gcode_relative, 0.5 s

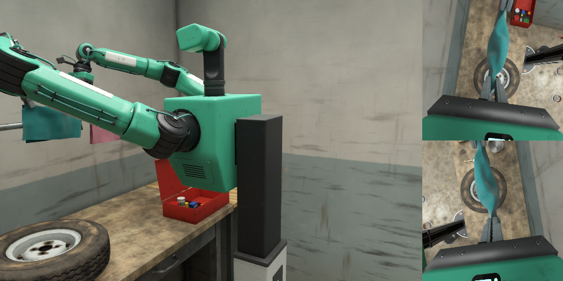R 620 150 585, 0 34 -94, 100 0 0, 2. L 619 331 590, 0 -35 -94, -100 -1 0, 9. Base. Camera -548 971 656, 53 -83 -17, -84 -54 -2

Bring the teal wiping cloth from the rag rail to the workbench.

T1 G91 G1 X0.4 Y-0.4 Z18.6 A0.0 B0.0 C0.0 S0.0
T2 G91 G1 X-0.5 Y0.0 Z18.8 A0.0 B-0.2 C-0.1 S6.9
